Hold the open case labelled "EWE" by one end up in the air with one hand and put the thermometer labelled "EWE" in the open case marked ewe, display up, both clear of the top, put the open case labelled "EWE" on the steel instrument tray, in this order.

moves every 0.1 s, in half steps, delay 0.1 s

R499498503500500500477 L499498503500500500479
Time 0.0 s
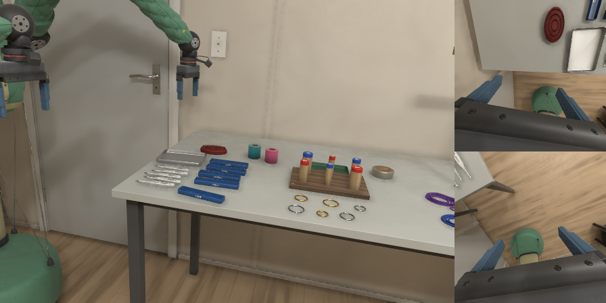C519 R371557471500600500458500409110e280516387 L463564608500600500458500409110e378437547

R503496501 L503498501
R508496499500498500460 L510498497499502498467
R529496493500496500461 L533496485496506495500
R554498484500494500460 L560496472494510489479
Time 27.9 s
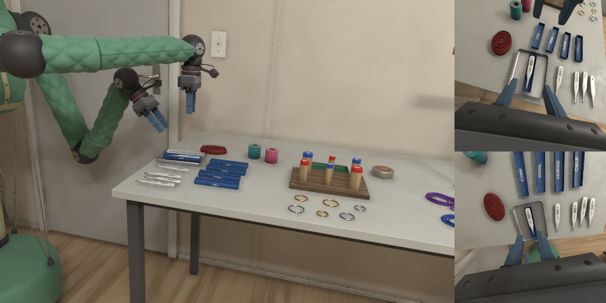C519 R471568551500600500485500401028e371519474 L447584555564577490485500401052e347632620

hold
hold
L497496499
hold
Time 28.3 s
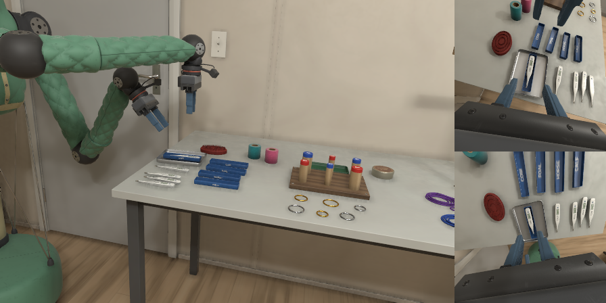C519 R471567551500600500485500401028e371518474 L447584556564577490485500401052e347632620

hold
hold
hold
hold
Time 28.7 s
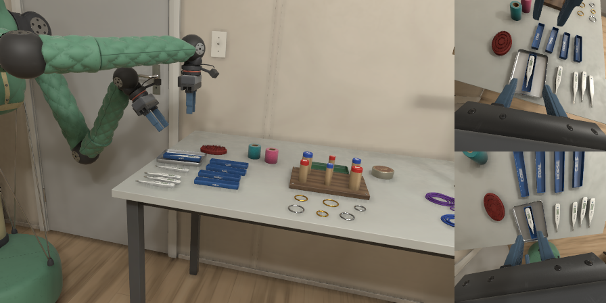C519 R471568551500600500485500401028e371519474 L447584555564577490485500401052e347632620

done
